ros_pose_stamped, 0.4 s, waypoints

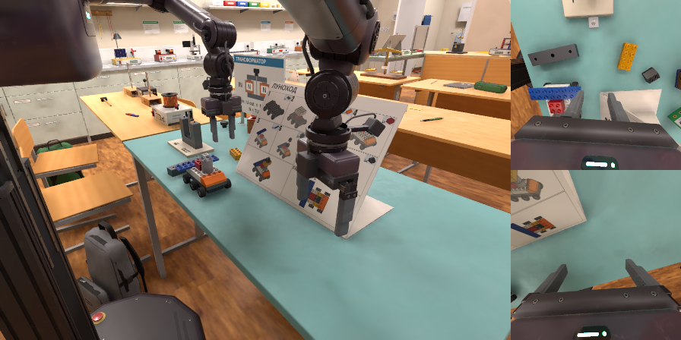R 458 -304 112, 0 0 -100, 0 -100 0, 110. L 418 155 112, 0 0 -100, 99 10 0, 44. Base. Camera 190 -657 402, 34 83 -44, 92 -39 -2
right_pose: {position: {x: 0.4580, y: -0.3038, z: 0.1124}, orientation: {x: -1.000, y: 0.000, z: 0.001, w: 0.001}}
right_gripper: {position: 0.1100}
left_pose: {position: {x: 0.4181, y: 0.1551, z: 0.1124}, orientation: {x: -0.669, y: -0.743, z: 0.001, w: 0.001}}
left_gripper: {position: 0.0444}
base: {forward: 0.0000, left: 0.0000, turn_left: 0.000}

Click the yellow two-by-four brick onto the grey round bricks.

right_pose: {position: {x: 0.4576, y: -0.3036, z: 0.1116}, orientation: {x: -1.000, y: 0.000, z: 0.001, w: 0.001}}
left_pose: {position: {x: 0.4814, y: 0.2340, z: 0.0719}, orientation: {x: -0.705, y: -0.709, z: -0.001, w: 0.000}}
base: {forward: 0.0002, left: -0.0001, turn_left: 0.000}
